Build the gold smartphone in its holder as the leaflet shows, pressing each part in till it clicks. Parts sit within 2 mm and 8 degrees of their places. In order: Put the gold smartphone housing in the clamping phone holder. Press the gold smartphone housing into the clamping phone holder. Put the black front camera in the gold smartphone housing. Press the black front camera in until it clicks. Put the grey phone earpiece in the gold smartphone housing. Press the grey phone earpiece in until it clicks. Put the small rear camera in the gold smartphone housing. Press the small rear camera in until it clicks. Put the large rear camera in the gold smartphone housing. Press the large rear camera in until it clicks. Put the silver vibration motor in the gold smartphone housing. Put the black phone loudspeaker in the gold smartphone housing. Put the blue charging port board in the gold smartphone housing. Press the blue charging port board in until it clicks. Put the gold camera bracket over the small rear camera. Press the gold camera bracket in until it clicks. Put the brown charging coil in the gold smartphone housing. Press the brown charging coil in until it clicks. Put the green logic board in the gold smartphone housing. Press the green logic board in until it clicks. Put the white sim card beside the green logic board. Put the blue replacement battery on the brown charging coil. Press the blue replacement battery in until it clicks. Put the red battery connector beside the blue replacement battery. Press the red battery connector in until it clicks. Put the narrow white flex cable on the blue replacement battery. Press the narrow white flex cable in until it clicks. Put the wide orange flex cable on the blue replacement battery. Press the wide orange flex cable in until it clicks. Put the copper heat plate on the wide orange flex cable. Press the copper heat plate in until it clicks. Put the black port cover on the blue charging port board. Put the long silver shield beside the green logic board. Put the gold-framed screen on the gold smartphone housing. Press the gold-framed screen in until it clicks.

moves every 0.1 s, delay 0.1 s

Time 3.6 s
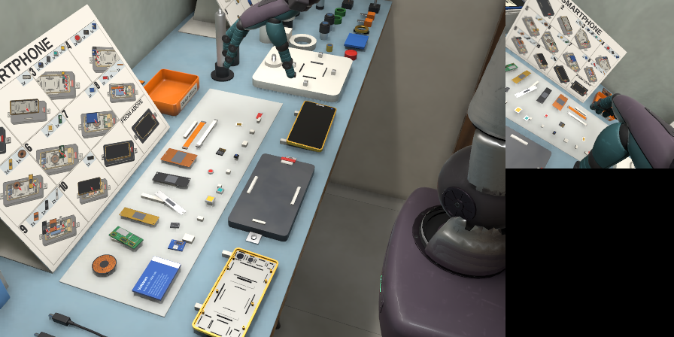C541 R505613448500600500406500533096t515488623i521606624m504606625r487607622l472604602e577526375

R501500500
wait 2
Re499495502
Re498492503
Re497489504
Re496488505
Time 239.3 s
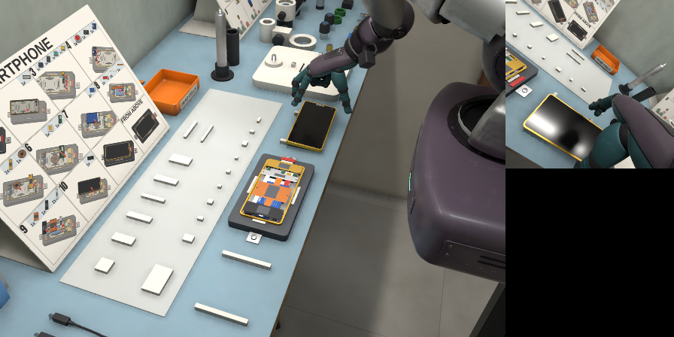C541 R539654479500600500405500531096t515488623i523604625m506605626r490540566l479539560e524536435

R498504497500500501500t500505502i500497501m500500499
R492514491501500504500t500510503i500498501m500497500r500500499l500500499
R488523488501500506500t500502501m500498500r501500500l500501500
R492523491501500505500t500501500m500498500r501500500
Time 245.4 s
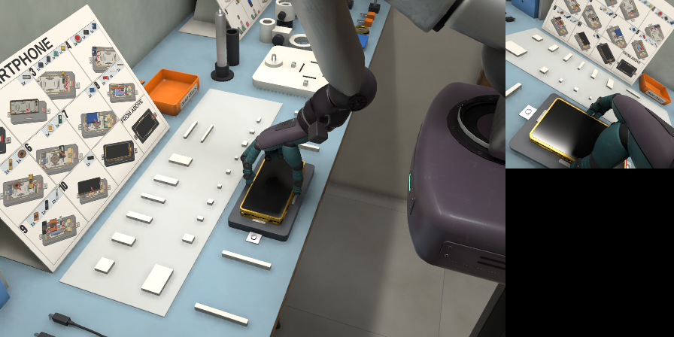C541 R512659422495599486406500533074t515499625i523588625m506588625r490543556l478542551e506530407

R501503500
R501502500
R501501500
R501501500
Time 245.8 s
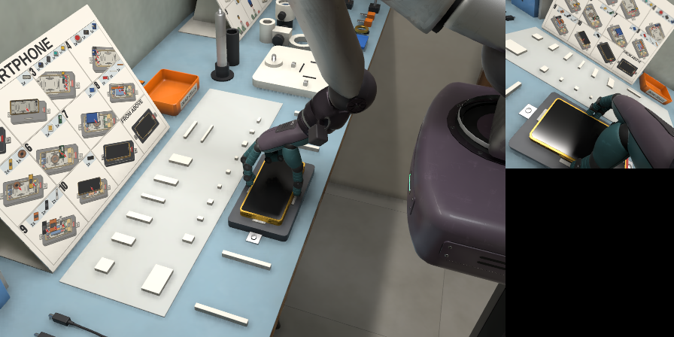C541 R511660422495599486406500533074t515499625i523588625m506588625r490543556l478542551e506531408

hold
hold
R501498500
R501496500499500500500
R501496500
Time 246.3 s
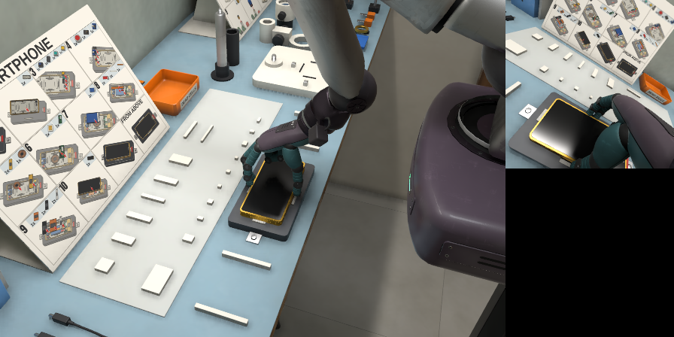C541 R511659422495599486406500533074t515499625i523588625m506588625r490543556l478542551e506530408

R502497501498500500500
hold
hold
hold
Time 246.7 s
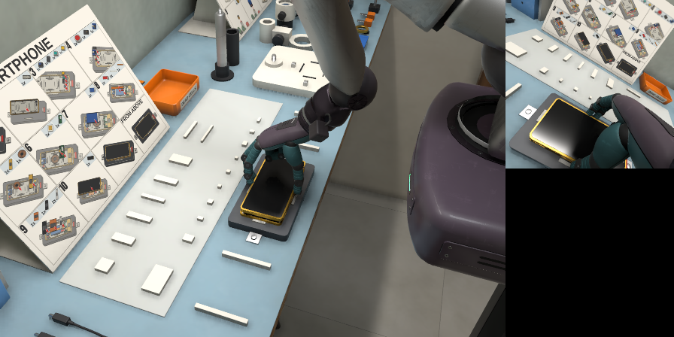C541 R512659422495599484406501533074t515499625i523588625m506588625r490543556l478542551e507529408

R500500499
R500500499501500500500
R500501499
R501503500
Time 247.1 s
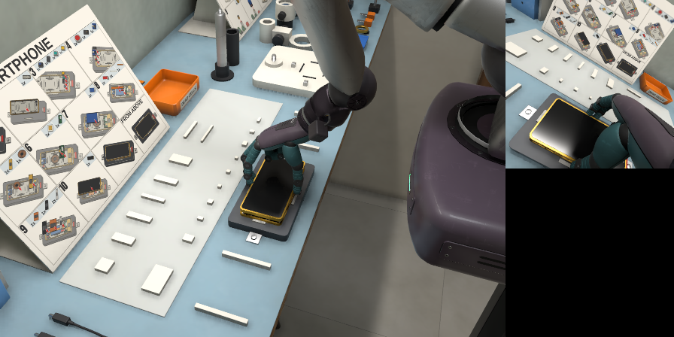C541 R511659422495599485406501533074t515499625i523588625m506588625r490543556l478542551e507530408

R501503500
R501503500
hold
hold
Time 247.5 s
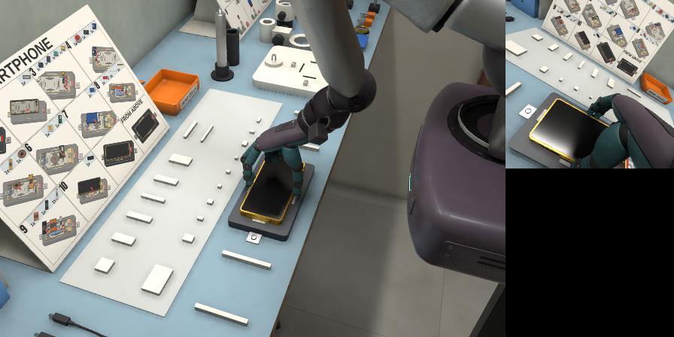C541 R511660422495599485406500533074t515499625i523588625m506588625r490543556l478542551e506531408

R501499500
R501496500
R501496500499500500500
hold
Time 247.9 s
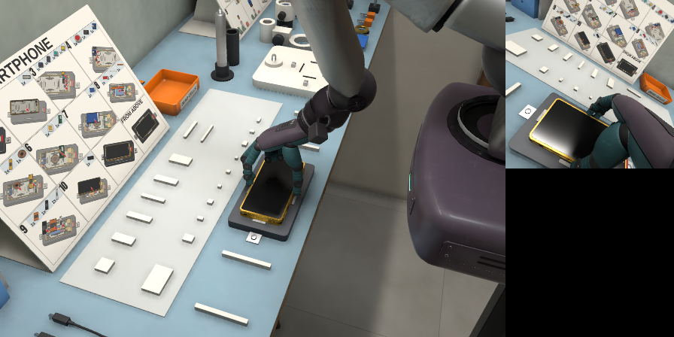C541 R511659422495599485406500533074t515499625i523588625m506588625r490543556l478542551e507530408

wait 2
R501499500
hold
R501501500
R501502500
R501503500t502518501
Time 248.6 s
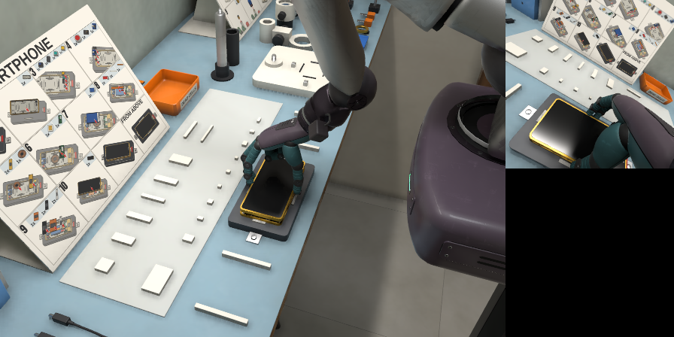C541 R511659422495599484406501533074t515499625i523588625m506588625r490543556l478542551e507530409

R501503500
hold
hold
R501498500
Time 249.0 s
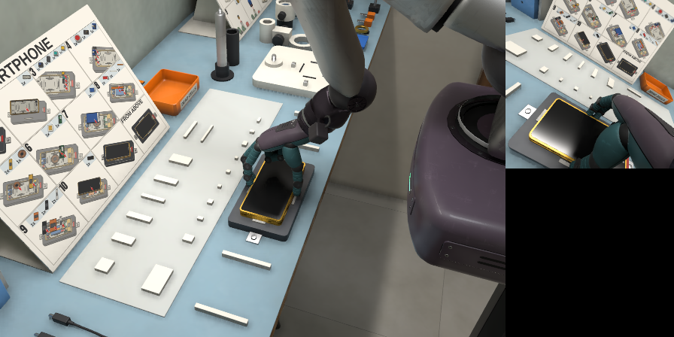C541 R511660422495599485406500533074t516499625i523588625m506588625r490543556l478542551e507531409

R501496500499500500500t500518501m500493500
R501496500
R502497500499499500500
hold
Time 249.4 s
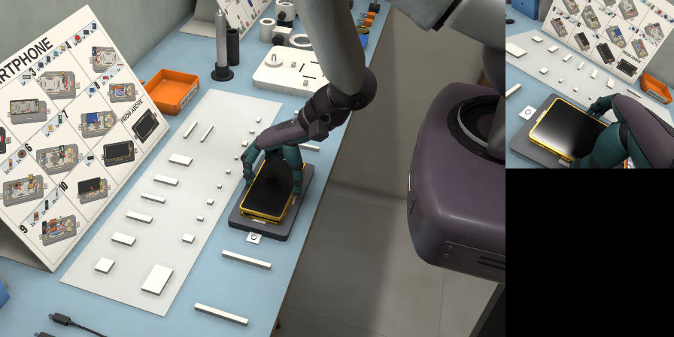C541 R512659422495598483405500533074t515499625i523588625m506588626r490543556l478542551e507530409

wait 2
R501500500
hold
R501501500t499518500m500492499
R501502500
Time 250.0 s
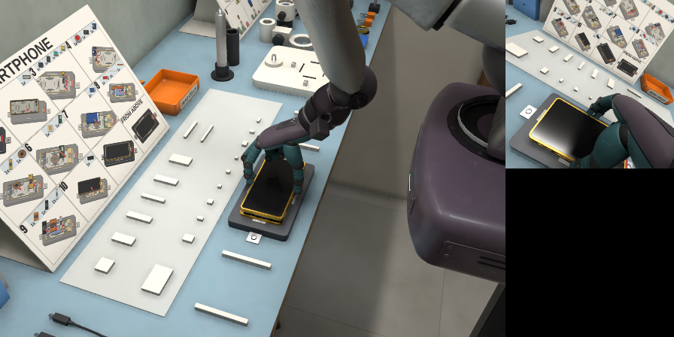C541 R512659422495598483405501532074t515499625i523588625m506588626r490543556l478542551e507530409

R501503500
hold
R501501500
hold
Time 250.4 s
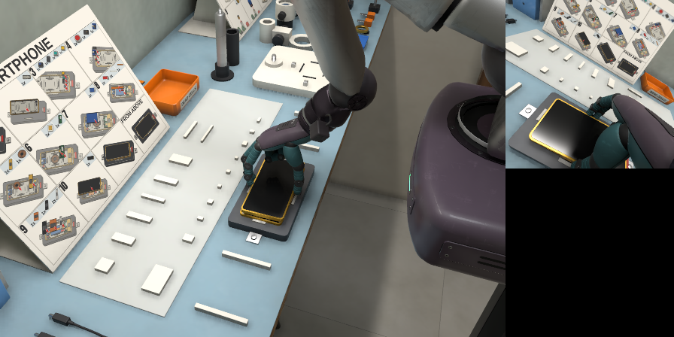C541 R512659422495598483405500532074t514499624i523588625m506588625r490543556l478542551e507531410

hold
R501500500499501499500t502518501
R500500500499502499500
hold
R501501499500501500500
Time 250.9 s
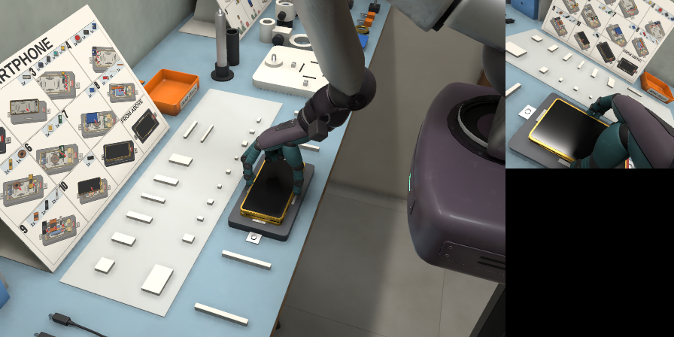C541 R511659422495598483406501534074t515499624i523588625m507588625r490543556l478542551e507530410

hold
hold
R501501500
hold
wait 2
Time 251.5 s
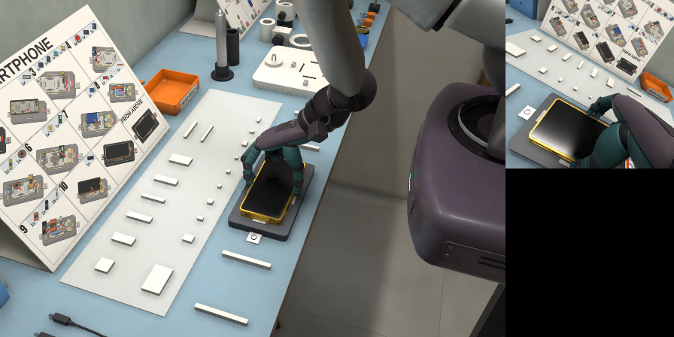C541 R511659422494598483406500534074t515499624i523588625m507588625r490543556l478542551e507530410

hold
hold
R501499500500500500500
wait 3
R501500500t500511501i500495500m500495500
Rt500502500i500499500m500499500
Rt500498500i500502500m500502500
Rt500497500i500504500m500504500
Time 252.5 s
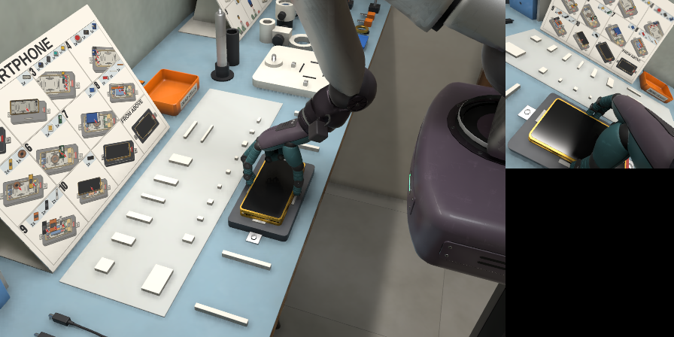C541 R511659422494598483406500534077t515497624i524589625m507589625r490543556l478542551e507530410

Rt500494500i500511500m500511500r500499501l500499501
Rm500510500r500499502l500499504
Rt500500501m500506500r500498506l500499503
Ri500501500r500499504l501499505
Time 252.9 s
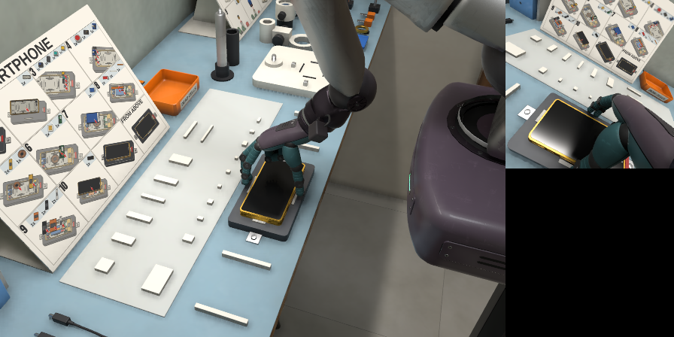C541 R511660422494598483406500534093t515491624i524599625m507599625r490542557l478540554e507530410

R501498500t500503500r500497504l501499504
R501495500r500498503l501499504
R501492500r500499503l500500502
R501489500
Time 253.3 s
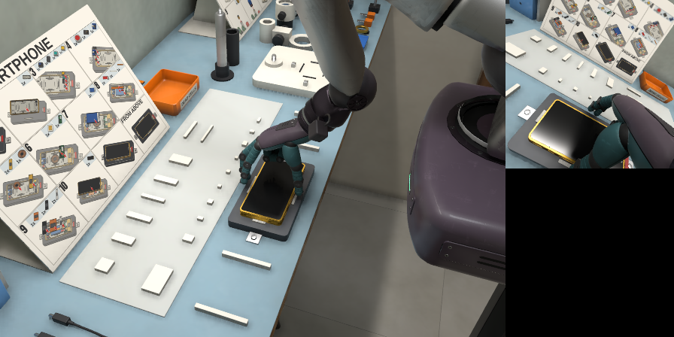C541 R511658422494598483406500534090t515495624i524600625m507599625r490539563l479539559e508529409

R506489498r500501502l500500501
R518493493
R529498489
R535501487r500500501
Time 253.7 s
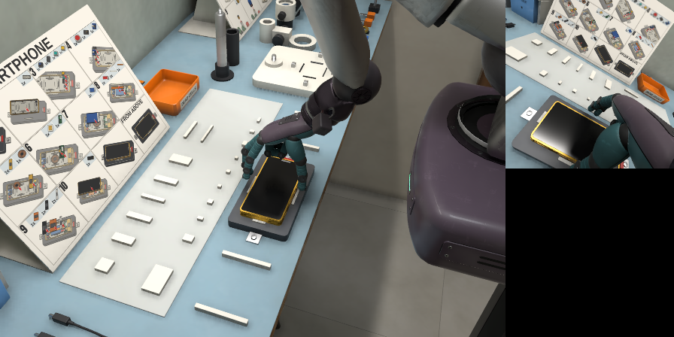C541 R515655421494598483406500534090t515495624i524600625m507599625r490540565l478539560e509528410

R532503489
R521506493
R509508497
R502507499
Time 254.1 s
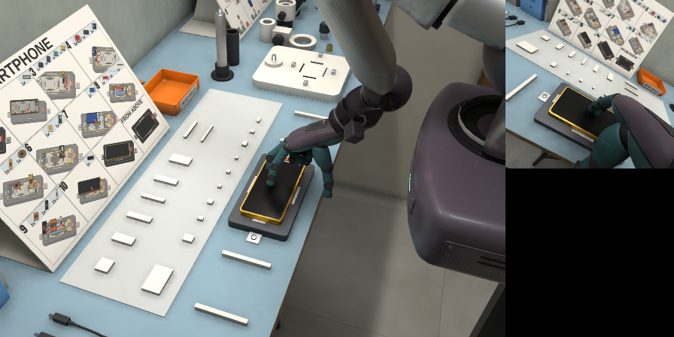C541 R525657418494598483406500534090t515494624i524600625m507599625r490540566l478539560e509533415

R501506499
hold
R501502499m499500501
R501497499e498494494
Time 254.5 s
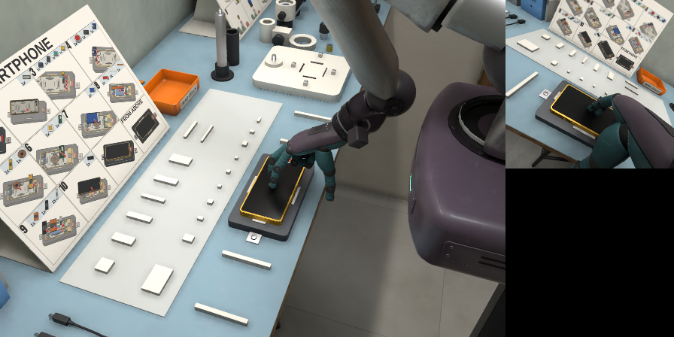C541 R525658418493598484406499534090t515494624i524600625m507600624r490540566l478539560e509534416

R501490499m498500501e500487491
R500481500e502476487
R501478500m500499500e506473489
R501485500m501500500
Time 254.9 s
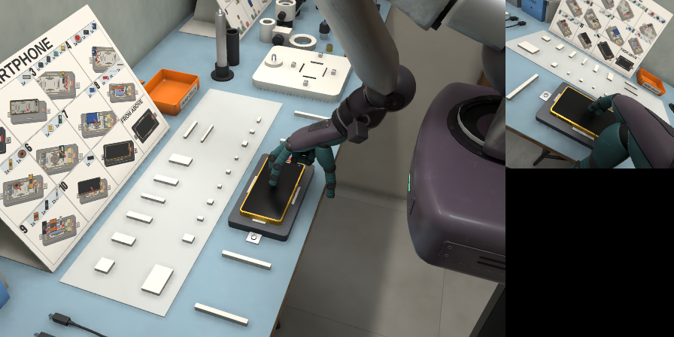C541 R525653418494598484406500534090t515494624i524600625m505600625r490540566l478539560e510528413

hold
hold
hold
hold
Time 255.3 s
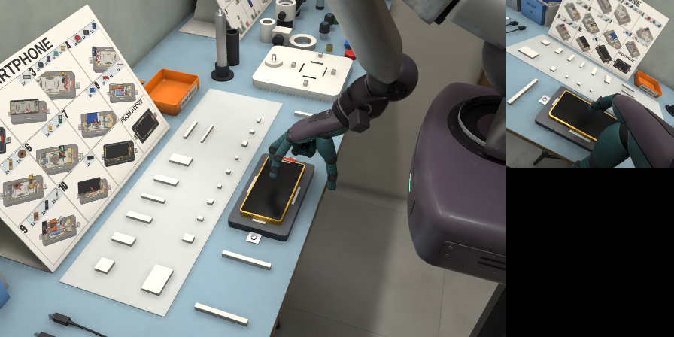C541 R525651418494598483406500534090t515494624i524600625m506599625r490540566l478539560e511526412

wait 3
R501487500501500499500t500493499i500506499m500507500
R500473500502500499500
R498457500505499498500
R496449500508499498500
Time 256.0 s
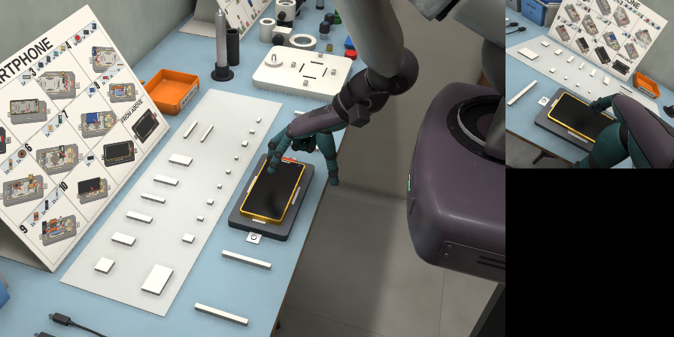C541 R524643418496599486406501534096t515488623i524606624m506606625r490540566l478539560e514516406

R494456500511499497500e525445446
R493471499512500497500
R495487500509500497500
R498495500
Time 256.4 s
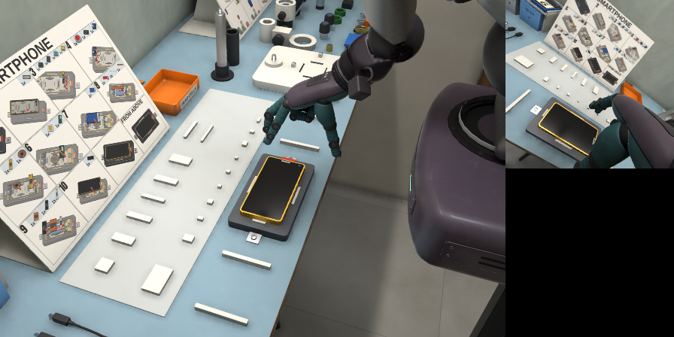C541 R522631418499600499406500533096t515488623i524606624m506606625r490540566l478539560e521500389

hold
hold
hold
hold
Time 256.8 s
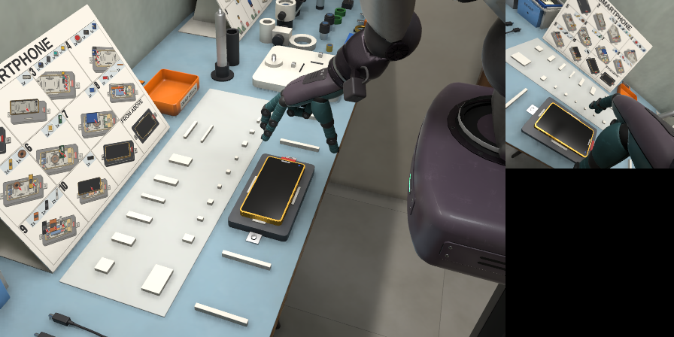C541 R522630418500600500406500533096t515488623i524606624m506606625r490540566l478539560e522500388

hold
hold
hold
hold
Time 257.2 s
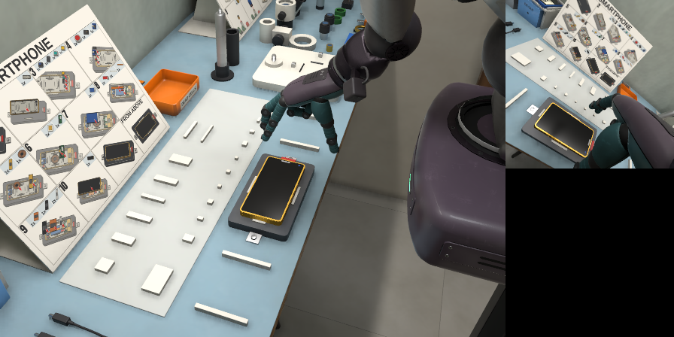C541 R522630418500600500406500533096t515488623i524606624m506606625r490540566l478539560e522500388

hold
hold
hold
hold
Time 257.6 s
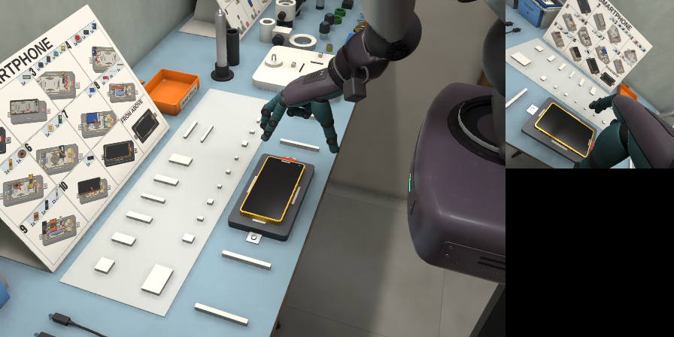C541 R522630418500600500406500533096t515488623i524606624m506606625r490540566l478539560e522500388

done
